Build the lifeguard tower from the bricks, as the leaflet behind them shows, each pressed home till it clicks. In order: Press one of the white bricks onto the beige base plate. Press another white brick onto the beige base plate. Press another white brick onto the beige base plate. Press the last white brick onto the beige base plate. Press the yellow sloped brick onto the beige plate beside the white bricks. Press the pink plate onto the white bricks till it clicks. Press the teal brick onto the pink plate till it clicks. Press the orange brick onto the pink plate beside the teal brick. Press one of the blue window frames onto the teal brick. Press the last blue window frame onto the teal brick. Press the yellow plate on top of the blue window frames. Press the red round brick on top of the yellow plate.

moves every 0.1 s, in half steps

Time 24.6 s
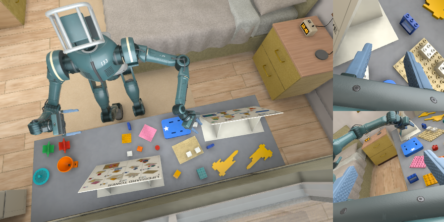C569 R375741327597511519515530406110e302788365 L546791328562571467454499411053e519745422

L489548557499468498500
L487542551498474497500
L489530538500482496500
L493520526501488497500
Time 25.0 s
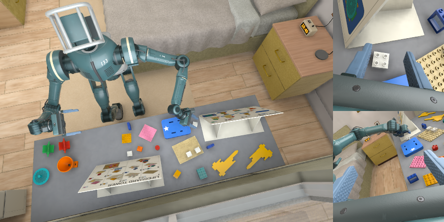C569 R375741327597511519515530406110e302788365 L544801341570569482476499403053e519747423

L496512512
hold
hold
L500500500
L500502500
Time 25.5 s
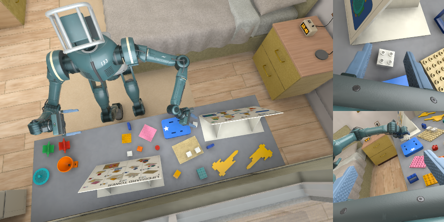C569 R375741327597511519515530406110e302788365 L543803343571569484478500402053e519747424

L506512498
L510526496502498499500
L508536497
L505538497500498500500
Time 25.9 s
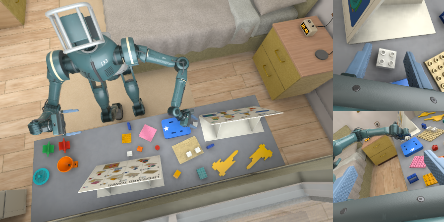C569 R375741327597511519515530406110e302788365 L545808342571568485479500402053e519749422

L503532498
L500522500e498502494
L500510500e500496496
L500502500
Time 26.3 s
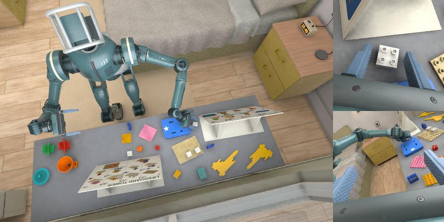C569 R375741327597511519515530406110e302788365 L545812342571568485480500402053e518750421

hold
hold
L500500500500500500464
hold
hold
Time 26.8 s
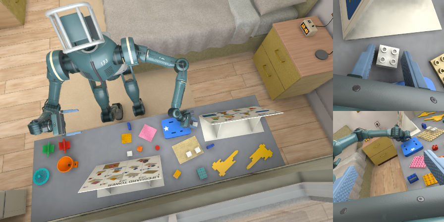C569 R375741327597511519515530406110e302788365 L545812342571568485480500402044e518750421

hold
hold
hold
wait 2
L500490500
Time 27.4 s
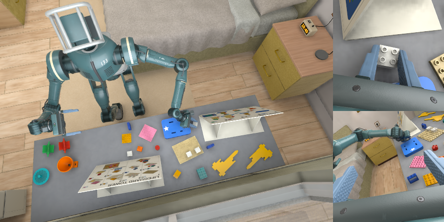C569 R375741327597511519515530406110e302788365 L545812342571568485480500402030e518750421

L500478500
L497466495500504500500
L494462487500510500500
L487464473500518500500
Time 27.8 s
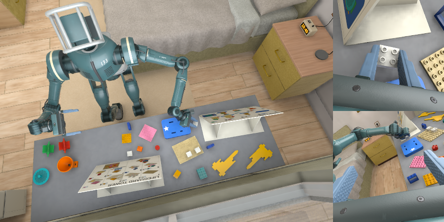C569 R375741327597511519515530406110e302788365 L544805340571568482475500403030e519748422

L480470461500526500500
L474472452500532500500
L474472448500536500500
L473476446500538500500
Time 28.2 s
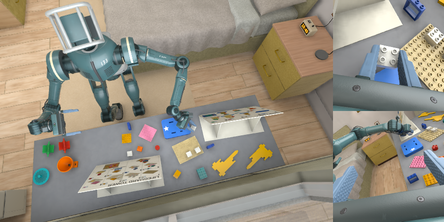C569 R375741327597511519515530406110e302788365 L539799330564569465452501412030e519747421

L471480447497538499500
L471486447497538499500
L471492447500538500500
L470500448500538500500
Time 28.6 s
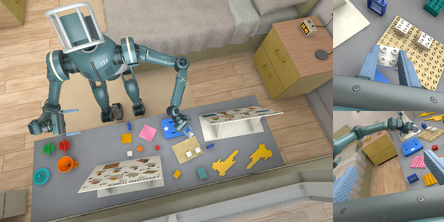C569 R375741327597511519515530406110e302788365 L532796318552568448429500430030e519746420

L470504448500538500500
L471510450500536500500
L472512452498536501500
L474520459498530501500
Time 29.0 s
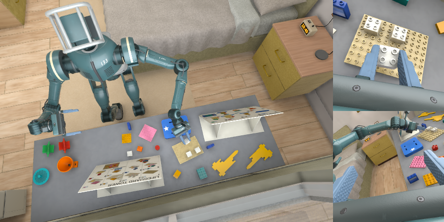C569 R375741327597511519515530406110e302788365 L526799307536568436413500451030e518748416

L481528470500524500500e495500482
L489530483500514500500e496504486
L497526495
L498518501
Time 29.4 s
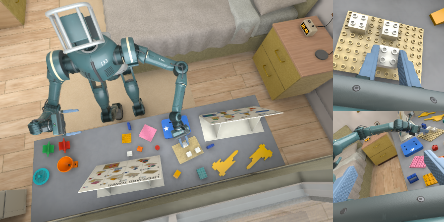C569 R375741327597511519515530406110e302788365 L524805304530568433409500459030e517749414

hold
hold
L502506499
L503512498502500499500
L502516499
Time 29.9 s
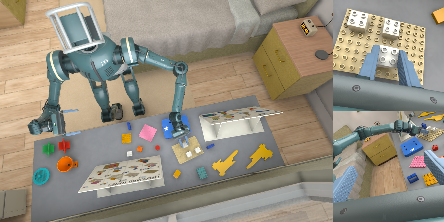C569 R375741327597511519515530406110e302788365 L524806304530568433409500459030e516750413

L501514502
L501512502
hold
L500502500
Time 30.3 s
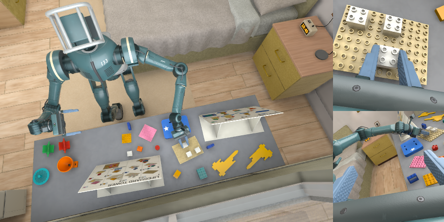C569 R375741327597511519515530406110e302788365 L524809304530568434409501459030e516751413

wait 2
L500502500
L500504500500498500500
L499506498
L499506498
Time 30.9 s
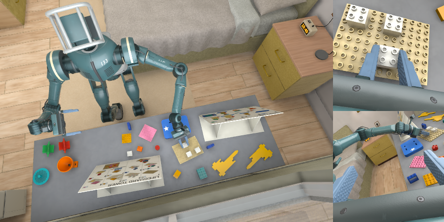C569 R375741327597511519515530406110e302788365 L524809304531568434409501458030e516751412

L500508500
L500512500
L501518502503500501500
L500526504
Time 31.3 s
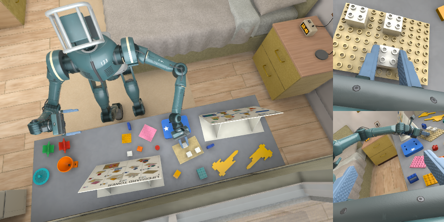C569 R375741327597511519515530406110e302788365 L524810304531568434409501458030e516752412

L502532506506498501500
L502538506508498502500
hold
L503534508
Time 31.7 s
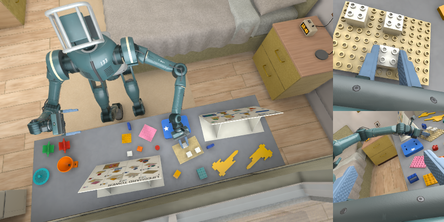C569 R375741327597511519515530406110e302788365 L524811304531568434409501458030e516752412

hold
hold
L500518504504500502510
L500506500501500502509
L500502500
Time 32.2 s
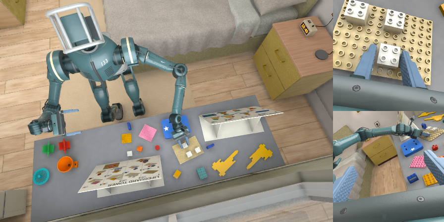C569 R375741327597511519515530406110e302789365 L524812304531568434409500458039e516752412

hold
hold
hold
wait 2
L499490498499500498515
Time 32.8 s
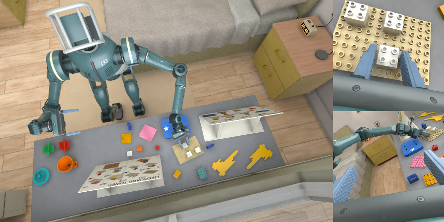C569 R375741327597511519515530406110e302788365 L524811304531569434409500458039e516752412

L497478499500502500500
L489466498501504502500
L477464493503506501500
L451472486508514502500e498484482
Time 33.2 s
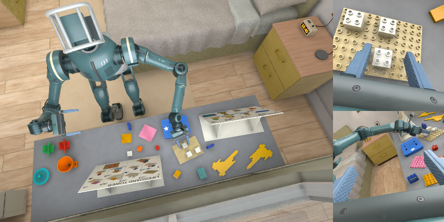C569 R375741327597511519515530406110e302788365 L522805303529569434408500460054e516750413

L423486480512520504500e492486469
L404490476513522506500
L394490475512520504500
L392486479509514504500
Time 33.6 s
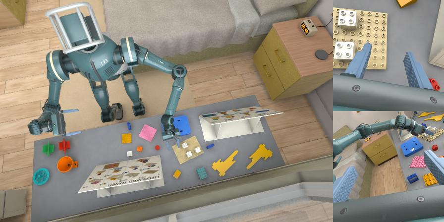C569 R375741327597511519515530406110e302788365 L502802298517576437403500475054e514748405

L392482483508508502500
L393480485
L393482487e472500452
L393488492501500502500e469500451
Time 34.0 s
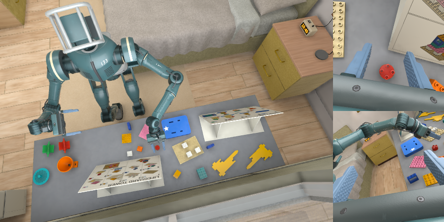C569 R375741327597511519515530406110e302788365 L482798295514578439402501478054e508749394

L392492495501502502500e465504451
L390498499500504500500e460508452
L391502500
L395510498494502499500
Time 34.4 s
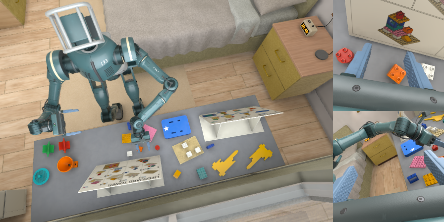C569 R375741327597511519515530406110e302788365 L455797295513578439402500480054e499750384

L399518498492502498500
L415522497486506497500
L430522494483508496500
L450518496485508498500
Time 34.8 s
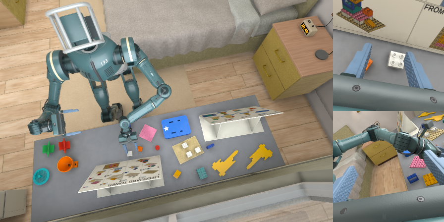C569 R375741327597511519515530406110e302788365 L436801294513572431401501483054e490756377

L467512497490506499500
L485506498496502500500e495502496
Le498496497
hold
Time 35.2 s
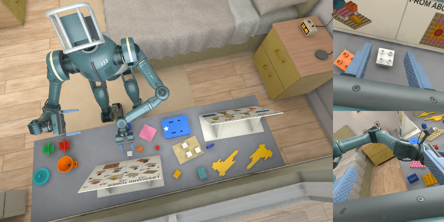C569 R375741327597511519515530406110e302788365 L432802293511568428401500485054e488758376

hold
L503514493
L504526488
L502536489
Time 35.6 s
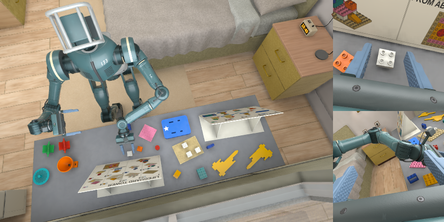C569 R375741327597511519515530406110e302788365 L432805292511568428401500485054e487759376

L501536494
L502532499
L502522499
L500512500
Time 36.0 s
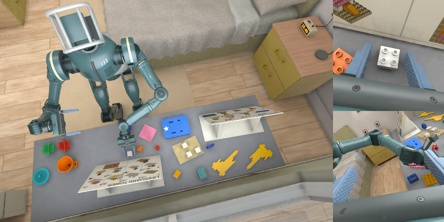C569 R375741327597511519515530406110e302788365 L433812291511568428401500485054e486762376

hold
hold
L500498500500500500464
hold
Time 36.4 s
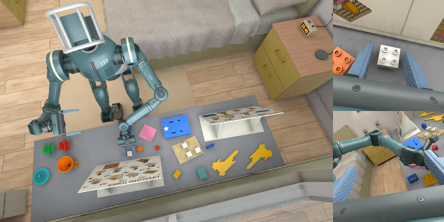C569 R375741327597511519515530406110e302788365 L433812291511568428401500485045e486762376

hold
L500500500
hold
hold
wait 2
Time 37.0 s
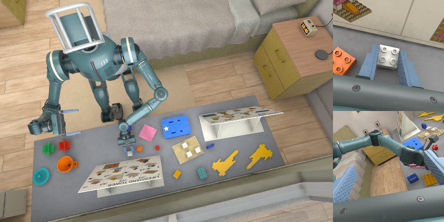C569 R375741327597511519515530406110e302788365 L433812291511568428401500485030e486762376

L500490500
L500480500
L510470501
L522466505
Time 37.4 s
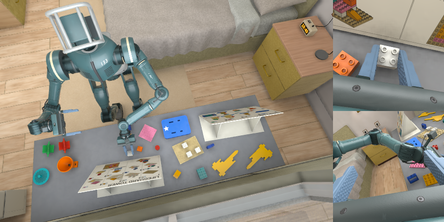C569 R375741327597511519515530406110e302788365 L433808291511568428401500485030e487761376

L546468509500496500500e537474517
L569474511498494501500
L588480515500494500500
L596480517500492500500
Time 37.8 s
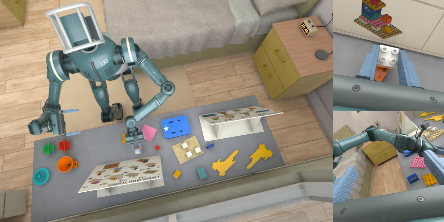C569 R375741327597511519515530406110e302789365 L450802294514568428402500481030e497756383

L602480518500492500500
L602482518500492500500e551474555
L602484518500492500500e546472554
L602484518500492500500
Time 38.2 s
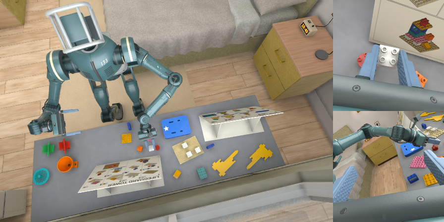C569 R375741327597511519515530406110e302788365 L472798298518568429403500475030e508751394

L604488519500492500500
L604492519500492500500
L604496519500492500500
L604498519500492500500
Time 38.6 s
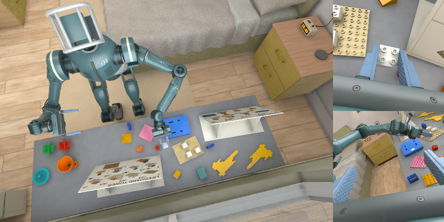C569 R375741327597511519515530406110e302788365 L495796302522568430405500470030e515748407

L604500519500492500500e520482547
L604502519500492500500e516484540
L603506517500492500500e511490533
L602510518500492500500e509492530
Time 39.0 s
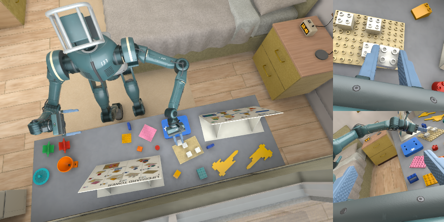C569 R375741327597511519515530406110e302788365 L517797306526568432407499464030e518745416

L600512520499492498500e507494526
L594512518499492498500e505498518
L579520516500492500500e503498508
L561524511e500502504
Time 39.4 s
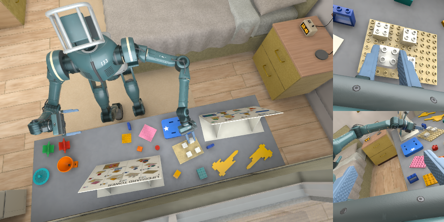C569 R375741327597511519515530406110e302788365 L536801310530568433409499459030e519744420

L534526505
L509526504
L498516501
hold
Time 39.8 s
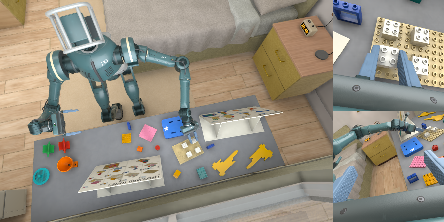C569 R375741327597511519515530406110e302788365 L539805311530568433409500459030e519745420

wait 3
L499500498
hold
hold
L500498500
hold
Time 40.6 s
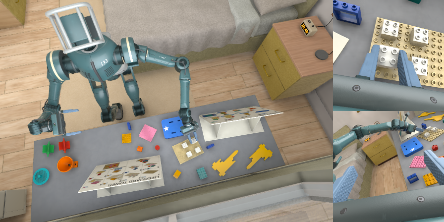C569 R375741327597511519515530406110e302788365 L538805310530568433409500459030e519745419

hold
L501506502502498499500
L501512502
L501514502
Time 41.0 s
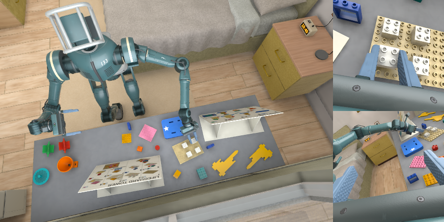C569 R375741327597511519515530406110e302788365 L539807310531568434409500458030e519746419

L501514502
L500512500
L500508500
L500504500
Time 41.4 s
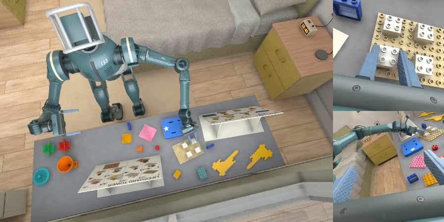C569 R375741327597511519515530406110e302788365 L539809311531568434409500458030e519747419

hold
hold
hold
L500504500
L499508498
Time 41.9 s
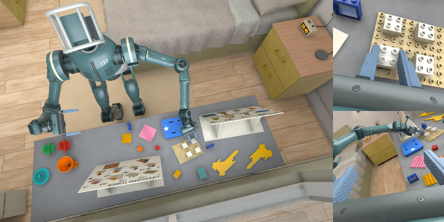C569 R375741327597511519515530406110e302788365 L539810311531568434409500458030e518747418

L500510500
L500512500
L501518502503500501500
L500524504506500501500
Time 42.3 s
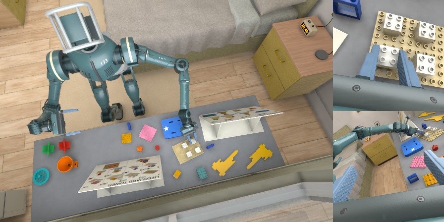C569 R375741327597511519515530406110e302788365 L539810310531568433409500458030e518747418

L502532506
L503538508508498502500
hold
hold
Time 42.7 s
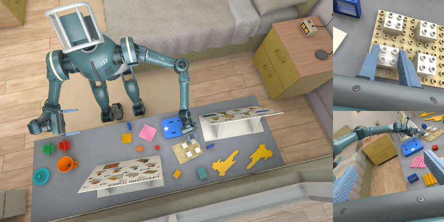C569 R375741327597511519515530406110e302788365 L539811310531568434409500458030e518748418

L500516504506500501510
L500502500503500501509
L500494496500500500500
hold
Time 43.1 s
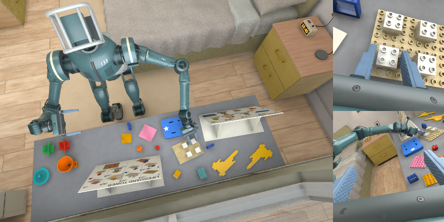C569 R375741327597511519515530406110e302789365 L539811310531569434409500458039e518748418

hold
hold
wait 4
L501502502
hold
